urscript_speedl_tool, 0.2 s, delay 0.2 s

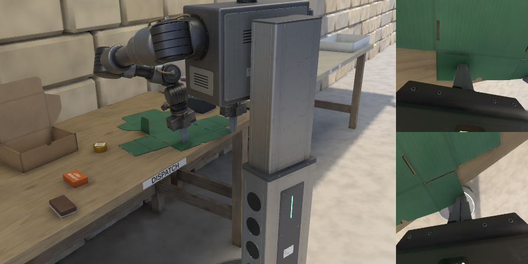R 135 631 1592, -2 100 3, 86 0 50, 0. L -71 623 1469, 12 98 16, 82 -19 55, 0. Base. Camera 645, -1 37 93, 100 3 0

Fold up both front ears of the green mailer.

speedl(in_tool([0.087, 0.063, -0.039, 0.03, -0.01, -0.18]), a=5) # right
rq_move(243) # right
speedl(in_tool([0.002, -0.002, -0.026, 0.00, 0.00, 0.00]), a=5) # left
rq_move(255) # left
set_base([0.000, 0.000, 0.00])
